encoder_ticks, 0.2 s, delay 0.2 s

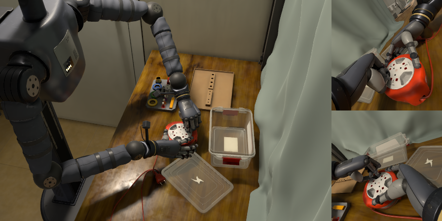R joints 4 18 -38 92 21 -19 67, 491 20 49, 16 86 -49, 98 -19 -2, 96, tips 27 -9 124, 29 103 125, 4 129 120, -15 129 112, -35 117 91. L joints 67 37 -112 86 59 4 11, 531 54 51, 18 -31 -93, -46 81 -36, 0, tips 21 -44 80, 18 -45 124, 6 -44 75, -10 -40 66, -22 -38 60. Torso joints 746. Base. Camera 646 -854 1123, -16 68 -72, 98 19 -4
2097,2251,1615,3099,2291,1835,2813,96,27,-9,124,29,103,125,4,129,120,-15,129,112,-35,117,91,2812,2469,768,3027,2719,2095,2172,0,21,-44,80,18,-45,124,6,-44,75,-10,-40,66,-22,-38,60,746,0,0,2048

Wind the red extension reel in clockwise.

2102,2247,1608,3077,2291,1826,2811,96,15,-8,125,21,103,126,4,129,119,-15,129,112,-34,118,91,2609,2472,1032,3098,2609,1927,2121,0,21,-45,80,15,-55,126,6,-43,74,-10,-40,67,-22,-38,60,745,0,0,2048
